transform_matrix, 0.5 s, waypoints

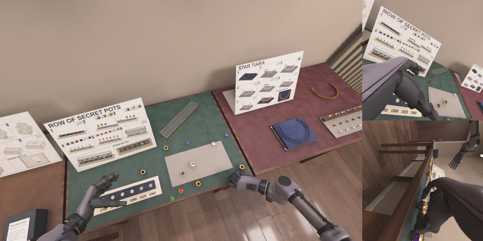R 320 -327 14, 80 6 -59, 0 99 10, 20, tips 16 22 108, 23 71 109, 5 44 73, -11 40 65, -27 39 57. L 369 170 237, 9 -90 -43, -95 -20 22, 96, tips 15 12 123, 26 -105 124, 5 -106 125, -16 -106 122, -40 -102 103. Base. Head -17 60. Camera 223 -20 877, 47 -15 -87, -30 -96 0
right matrix: -0.597 -0.002 0.802 0.320 0.082 0.995 0.064 -0.327 -0.798 0.104 -0.593 0.014; gripper: 0.020; thumb: 0.016 0.022 0.108; index: 0.023 0.071 0.109; middle: 0.005 0.044 0.073; ring: -0.011 0.040 0.065; little: -0.027 0.039 0.057
left matrix: 0.287 -0.954 0.085 0.369 -0.394 -0.199 -0.897 0.170 0.873 0.224 -0.433 0.237; gripper: 0.096; thumb: 0.015 0.012 0.123; index: 0.026 -0.105 0.124; middle: 0.005 -0.106 0.125; ring: -0.016 -0.106 0.122; little: -0.040 -0.102 0.103
base: 0.000 0.000 0.000
head: -0.300 1.050

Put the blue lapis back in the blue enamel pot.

right matrix: -0.597 -0.002 0.802 0.313 0.082 0.995 0.064 -0.327 -0.798 0.104 -0.593 0.022; middle: 0.005 0.043 0.074; ring: -0.012 0.040 0.066; little: -0.027 0.038 0.060
left matrix: 0.287 -0.954 0.084 0.369 -0.396 -0.199 -0.896 0.170 0.872 0.224 -0.435 0.237
